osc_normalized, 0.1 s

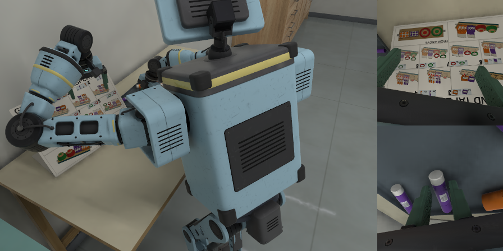R 637 58 26, 16 40 -90, -92 -27 -28, 27. L 394 341 307, 20 1 -98, 0 100 1, 110. Base. Camera -521 473 833, 66 -39 -64, -53 -85 -3

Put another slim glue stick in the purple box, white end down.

[0.001, 0.002, 0.000, 0.000, 0.000, 0.000, 0.59, 0.000, 0.000, 0.000, 0.000, 0.000, 0.000, -1.00, 0.000, 0.000, 0.000]
